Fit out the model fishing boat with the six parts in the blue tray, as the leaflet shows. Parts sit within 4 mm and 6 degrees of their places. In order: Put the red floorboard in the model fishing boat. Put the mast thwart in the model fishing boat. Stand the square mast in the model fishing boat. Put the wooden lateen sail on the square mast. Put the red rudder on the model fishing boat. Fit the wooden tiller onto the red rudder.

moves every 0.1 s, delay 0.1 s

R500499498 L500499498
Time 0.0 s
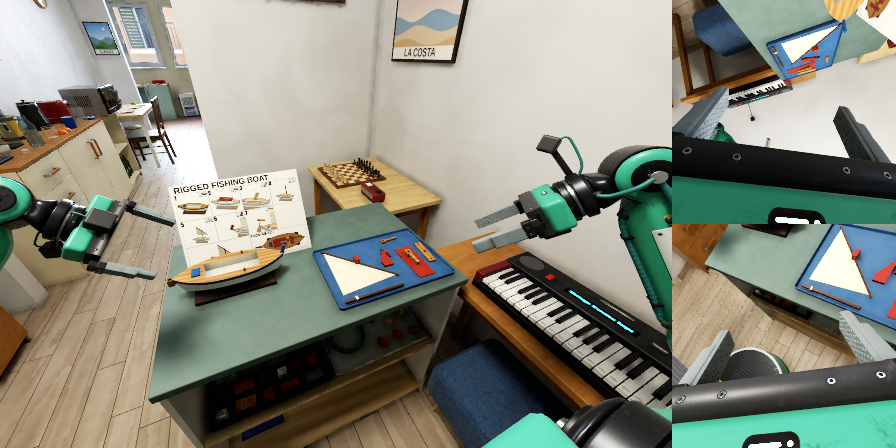C533 R566567348430566528549517585110e641603285 L416580356574562528496463593110e362596263 E476533

R500496498 L500497498
R499490499e501490501 L499491499e501491501
R499482499e500481500 L499482499e501483501
R499475498e500475500 L499474498e501476501
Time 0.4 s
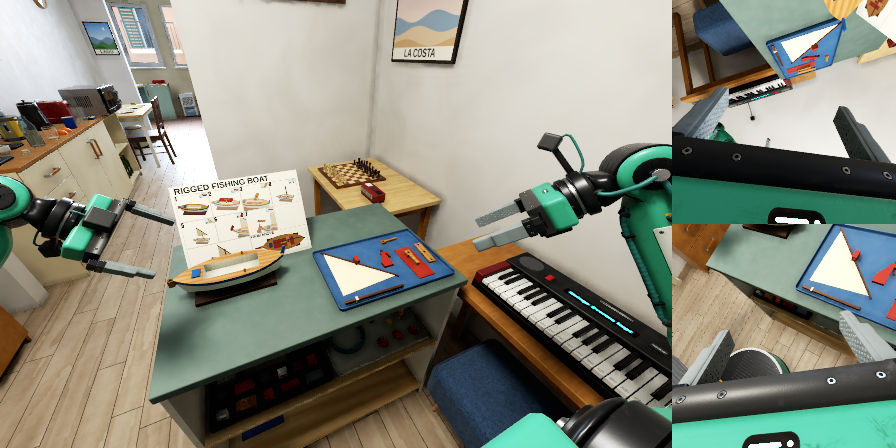C533 R566567348430566528549517585110e641604285 L416579356574562528496463593110e362597263 E476533

R500472497e501472502 L500472498e500474502
R500473498e502473503 L500473498e500475502
R500477499e501477501 L499478499e501479501
R499478499e500477501 L499478499e501479501
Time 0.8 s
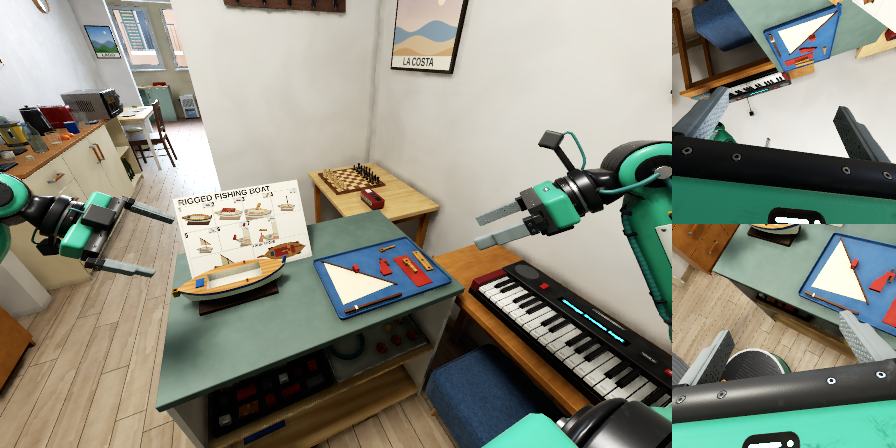C533 R566566348430566528549517585110e641602286 L416578356574562528496463593110e362595264 E476533

R499478499e500477500 L499478499e501478501
R499480498e499480499 L500480498e501480500
R500487498e499486498 L500488498e501486499
hold
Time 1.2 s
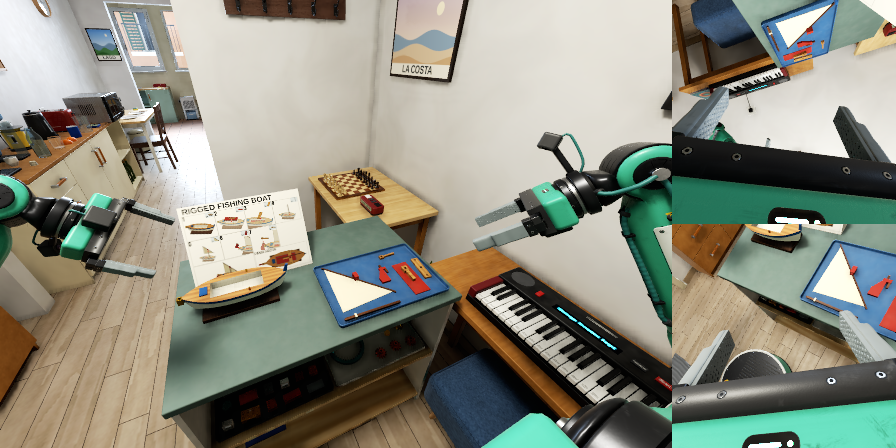C533 R566567348430566528549517585110e641604286 L416579356574562528496463593110e362597264 E476533

hold
R499499499 L499499499
hold
hold
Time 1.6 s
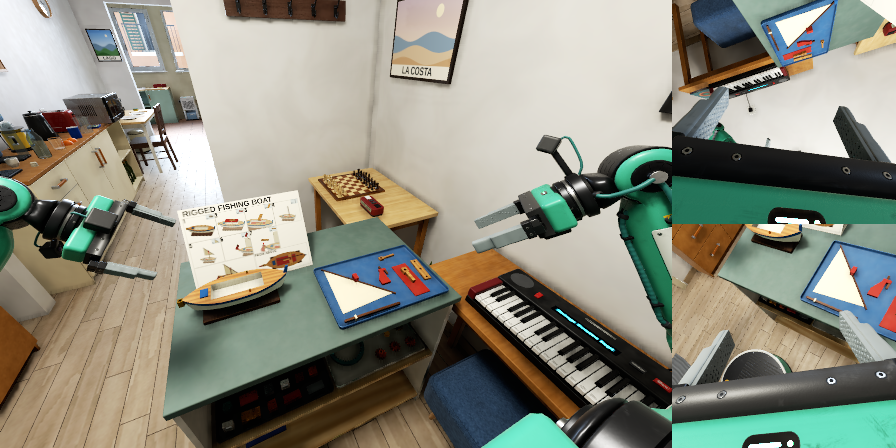C533 R566567348430566528549517585110e641603285 L416580356574562528496463593110e362596263 E476533

B501498498
B506492492
B513483483
B521474473
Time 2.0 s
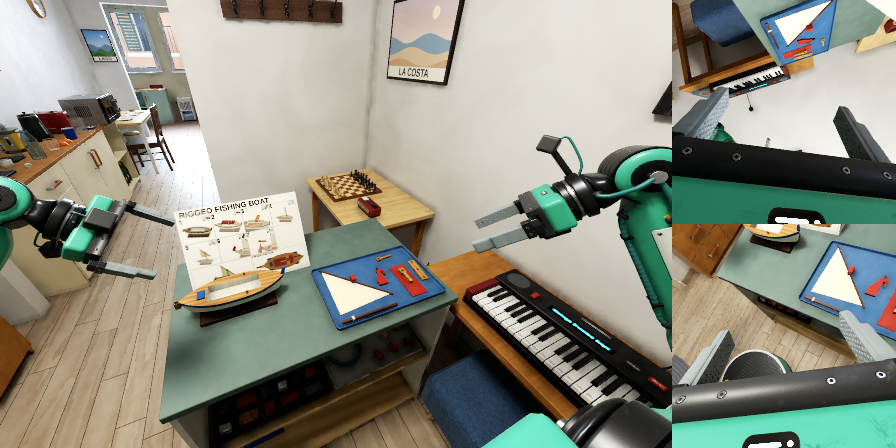C533 R566567348430566528549516585110e641603286 L416579356574561528496462593110e362596263 E476533

B527465464
B532458457
B536452452
B539448447
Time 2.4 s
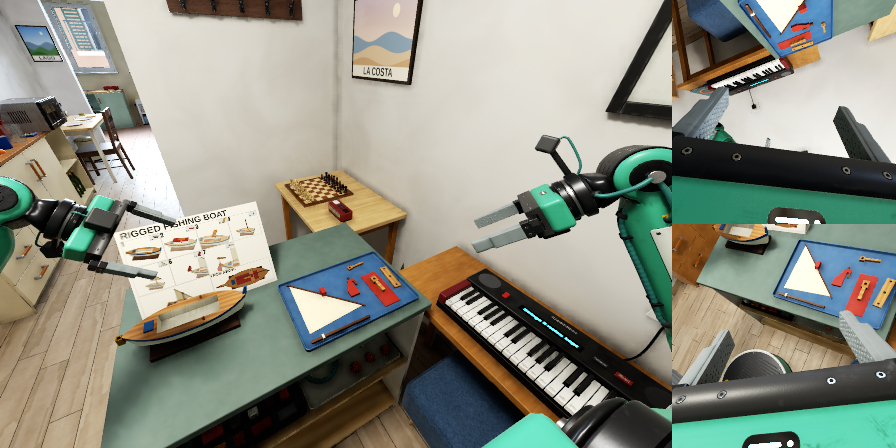C533 R566567348430566528549517585110e639603285 L416580356574561528496463593110e360596258 E476533

B540445445
B540446445
B539448447
B535452451
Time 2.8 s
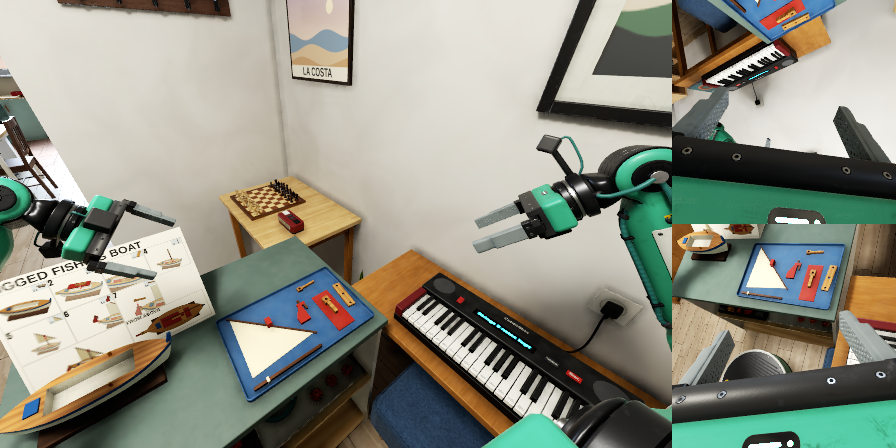C533 R566567348430566528549517585110e638603284 L416580356574562528496463593110e359596257 E476533

B531457457
B527464464
B521473472
B514483482
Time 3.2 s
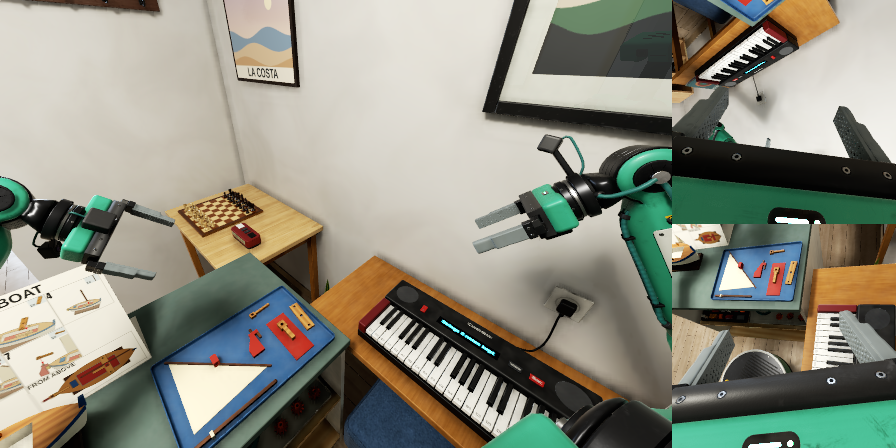C533 R566567347430565528549517585110e638603284 L415580355573562528496463593110e360596259 E476533

B506493491
hold
hold
hold
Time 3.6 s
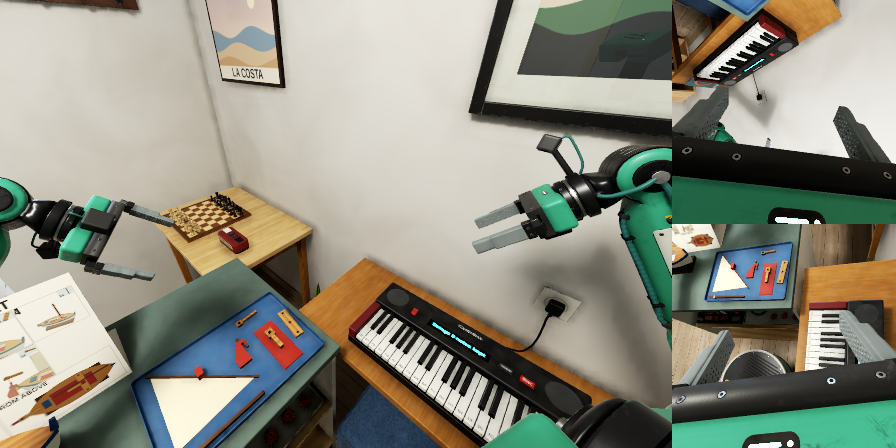C533 R565567347430566528549517585110e641603285 L415580355574562528496463593110e362596263 E476533

hold
hold
hold
hold
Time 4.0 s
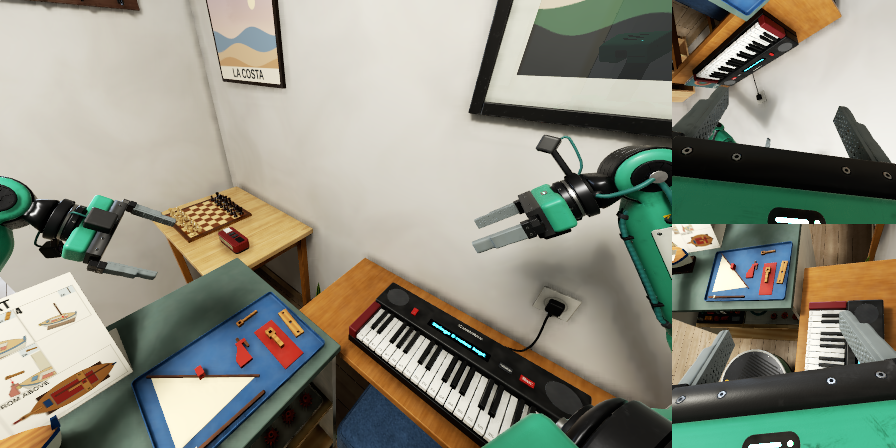C533 R566567348430566528549517585110e640603285 L416580356574562528496463593110e362596263 E476533

hold
hold
hold
E507502
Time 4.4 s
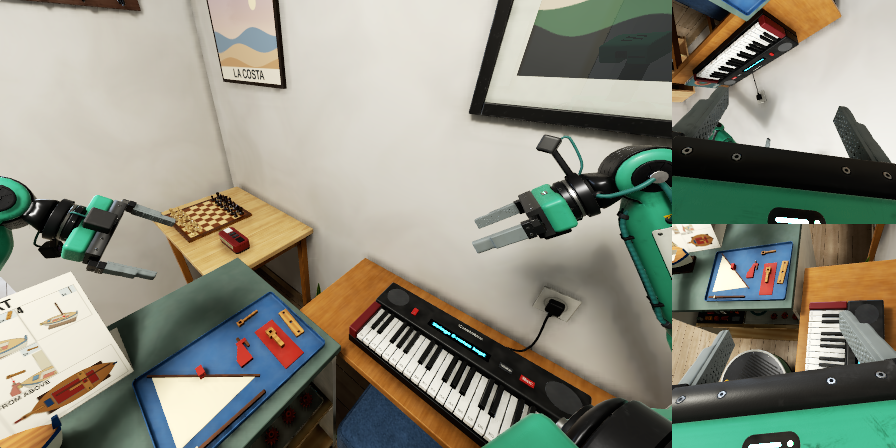C533 R566567348430566528549517585110e641603285 L416580356574562528496463593110e362596264 E476533

E528509
E561520
E595531
E621539
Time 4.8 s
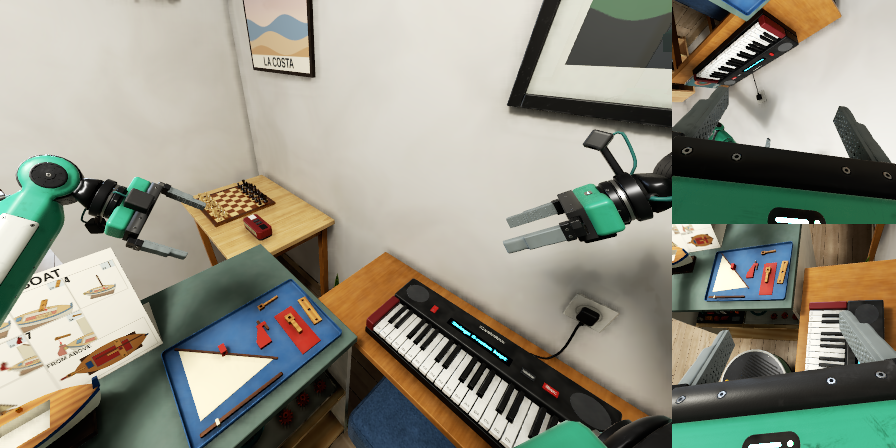C535 R582566337434566537561517578110e647602265 L434579367577562518509463592110e368595283 E484536

E630541
E622539
E597531
E560519
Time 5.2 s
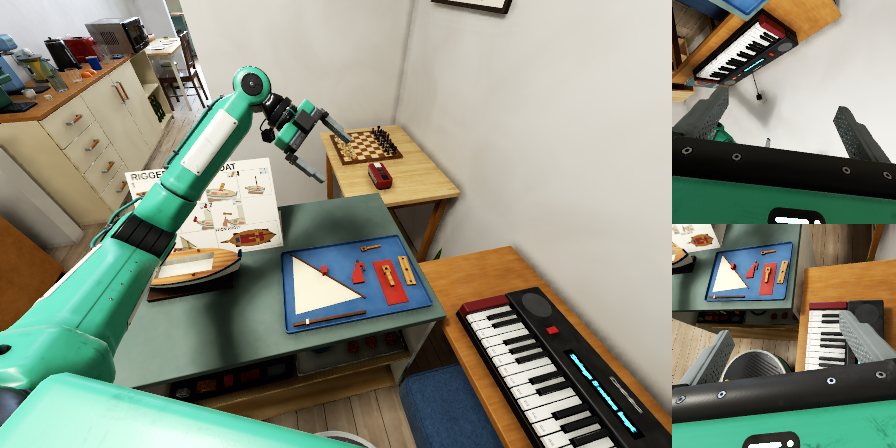C545 R624563283462566565592517537110e644599188 L511576382575562477554463576110e412592343 E514545

hold
hold
hold
hold
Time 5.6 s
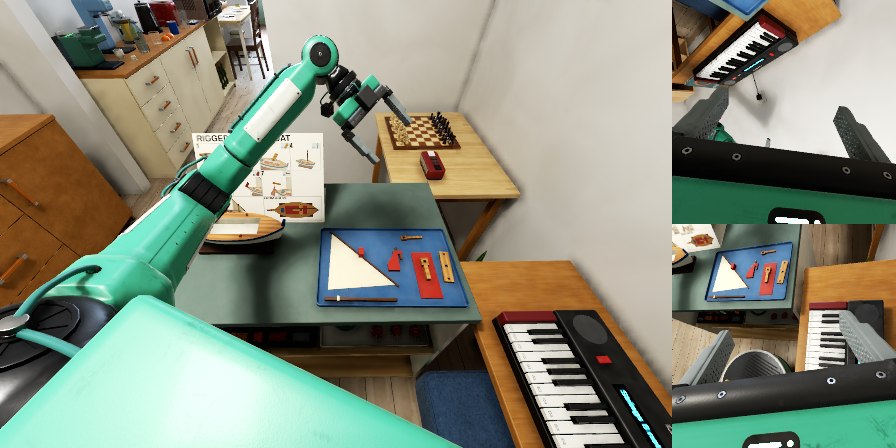C548 R631562264472566570596517523110e636598167 L534575379571562466565463567110e429591355 E523548

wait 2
L500503497500502501460
L502507495499505503460
L507515492499508505460
L511522490499511507460
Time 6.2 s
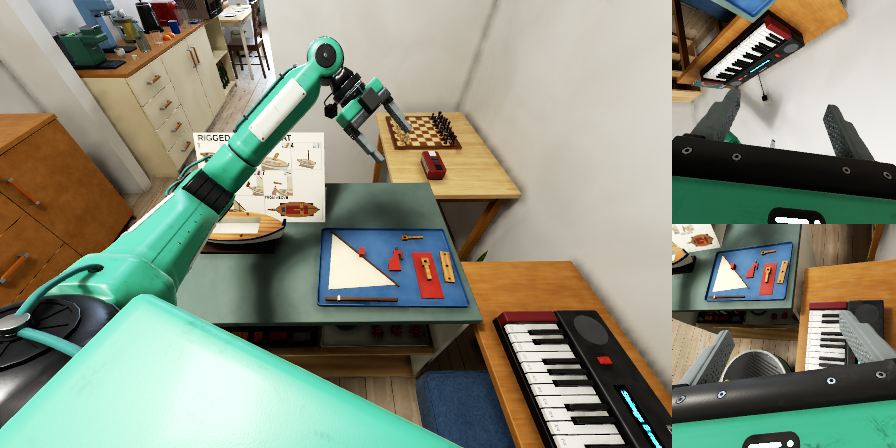C548 R631562264472566570596517522110e636598167 L535577378567563462569465564076e431591355 E523548

L515530487499513509460
L518536484500513510477
L521541483501513510500
L522543482501513509500
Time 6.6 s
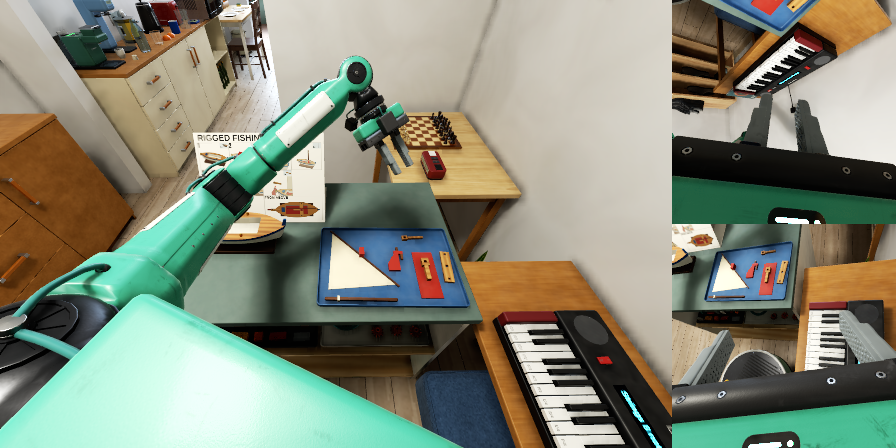C548 R631562264472566570596517522110e636598167 L542591372550571451583476550025e441591356 E523548

L521542483502512508500
L521543484503511507500
L521543484503511507500
L521543484503510507500
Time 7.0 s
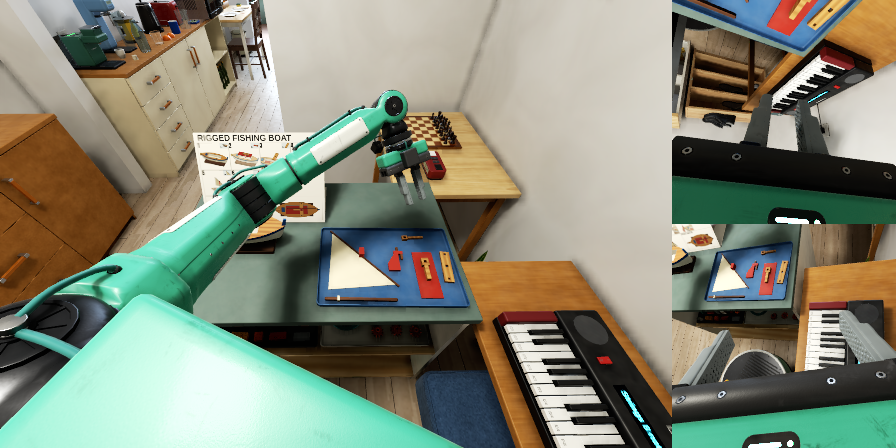C548 R631562264472566570596517522110e636598167 L551610365533577445593484534025e453594354 E523548

L520543485504510506500
L520544485505511506500
L519544485505511506500
L518544486506511505500
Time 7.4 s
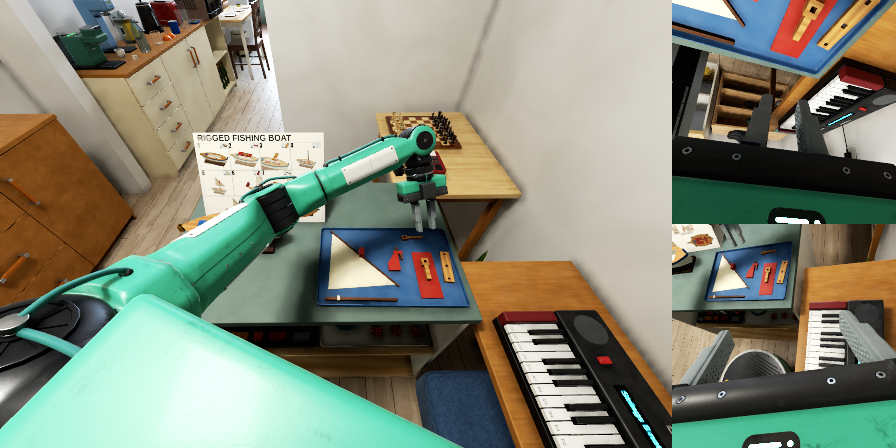C548 R631562264472566570596517522110e636598167 L560628359516583446598492518025e466597351 E523548

L516544487506511505500e530501489
L514542488506511505500
L511536491506508503500
L507531492505506502500
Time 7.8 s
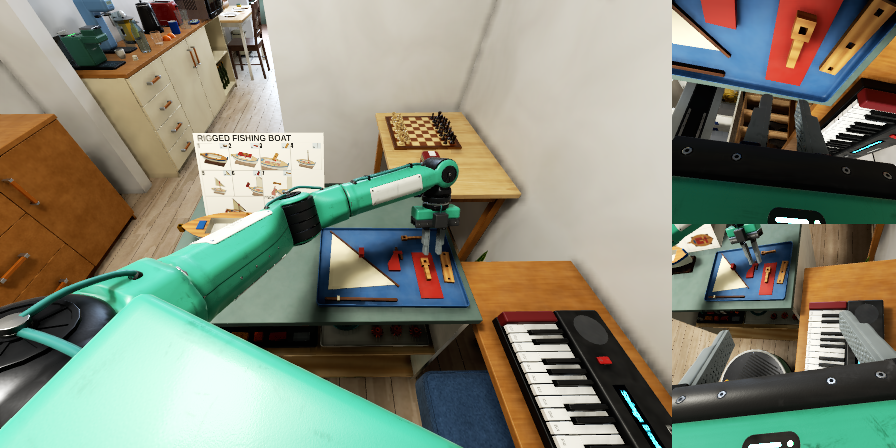C548 R630562264472566570596517522110e636598167 L567647353502587451600499501025e478598346 E523548

L502522495503504501500
L500514496
L499506499
L499502499
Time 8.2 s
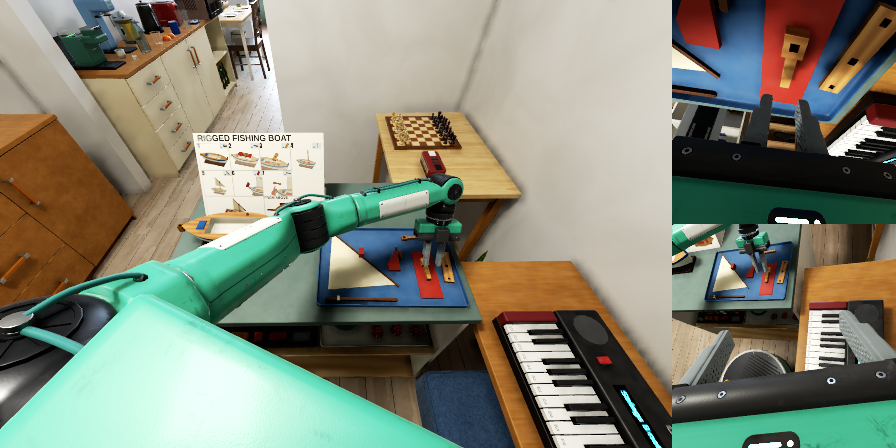C548 R630562264472566570596517522110e636598167 L568656352498589454600500497025e482601342 E523548

hold
hold
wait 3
L498497499
hold
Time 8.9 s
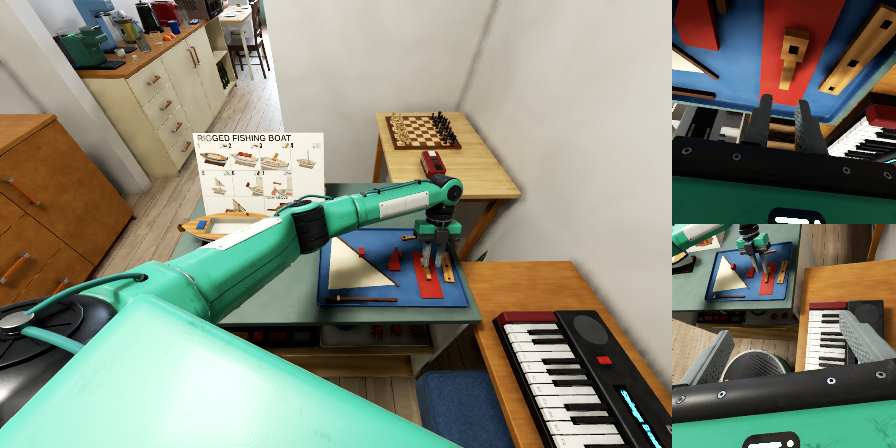C548 R630562264472566570596517522110e636598167 L568656352499589454600500497025e482601342 E523548

L498498499
hold
hold
L499507499
L499515499501501500500
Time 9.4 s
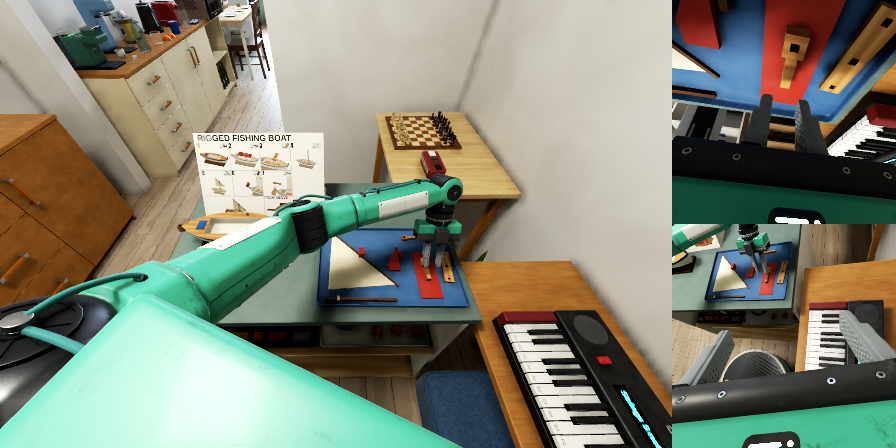C548 R630562264472566570596517522110e636598167 L568656351499589454600500497025e482601342 E523548

L499521499
L499520499
L499517499
L499512500
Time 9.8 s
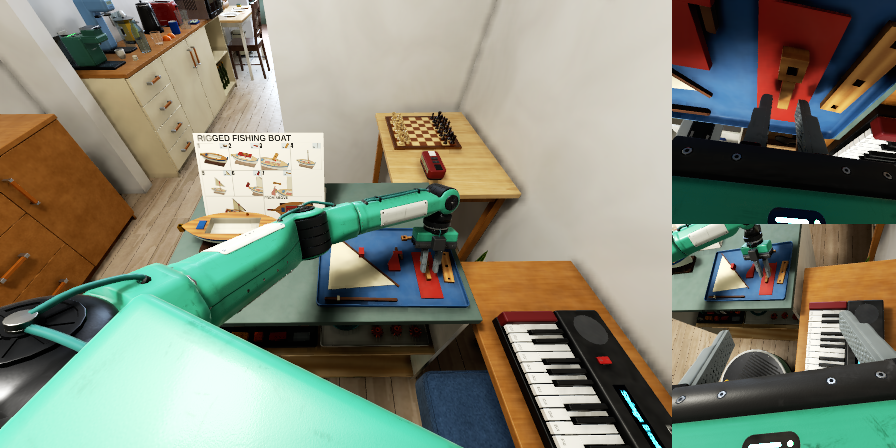C548 R630562264472566570596517522110e636598167 L568664351498589455600500496025e484603340 E523548

L498506500
L498502499
hold
L499499499500500500476
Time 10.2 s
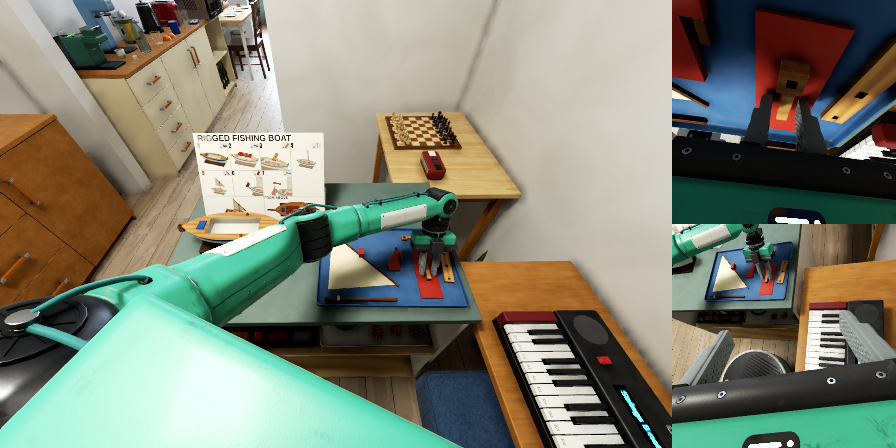C548 R630562264472566570596517522110e636598167 L568667351498589455600500496025e484604339 E523548

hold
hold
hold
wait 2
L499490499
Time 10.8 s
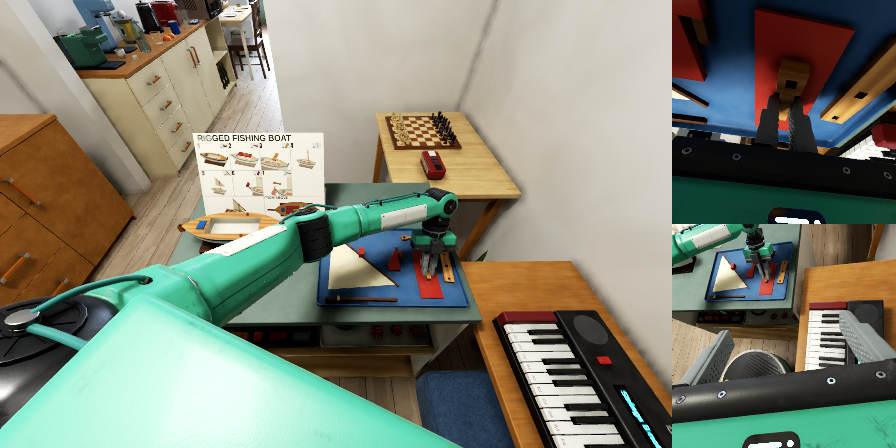C548 R630562264472566570596517522110e636598167 L568667351498589455600500496011e485604339 E523548

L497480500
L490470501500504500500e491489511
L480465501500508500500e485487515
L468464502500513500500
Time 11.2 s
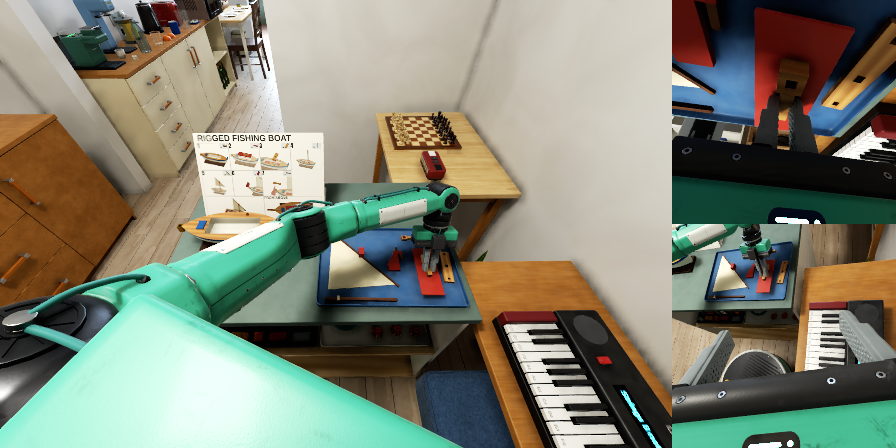C548 R630562264472566570596517522110e636598167 L567660352497589455600500494012e482602342 E523548

L457466504499516500500
L449471506499518500500e463480522
L446475507499518501500e459468525
L444478508499517501500e458461524
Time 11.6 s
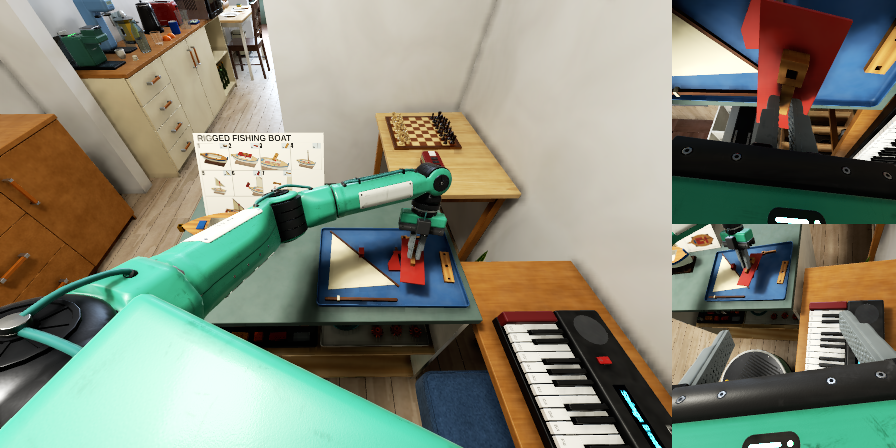C548 R630562264472566570596517522110e636598167 L551647354488590457596500473011e469597350 E523548

L444480507499516501500e459459520
L443483508499515500500e457466514
L442485509499515500500e458470510
L442487510499515500500e459474506
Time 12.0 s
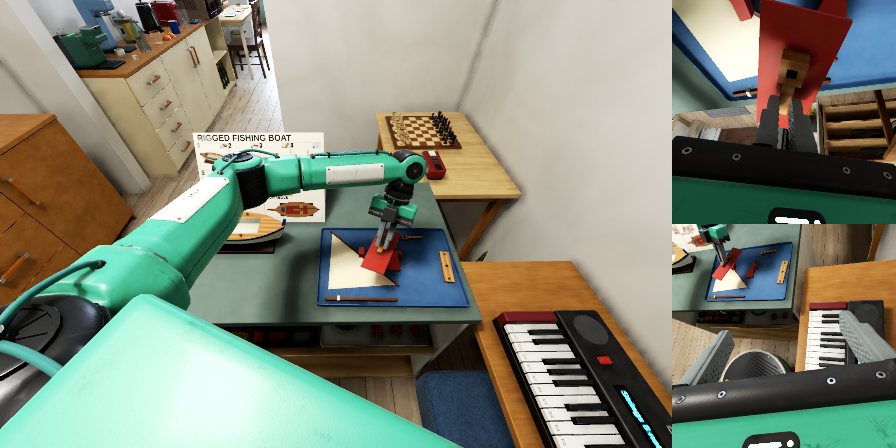C548 R631562264472566570596517522110e636598167 L529639357478589461587500451011e450582359 E523548

L443488511500514501500e460475503
L442489511500514501500e459475500
L442491512500514500500e458480497
L442492512499513500500e459487494
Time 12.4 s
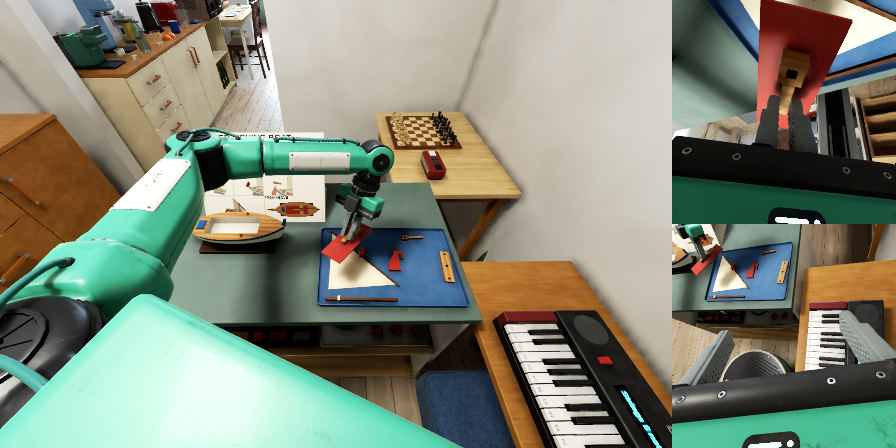C548 R631562264472566570596517522110e636598167 L505634362470589466575500434011e432571361 E523548

L442494513499513501500e461489492
L442495513500514501500e462480491
L443497514500514500500e462479489
L444498514500514500500
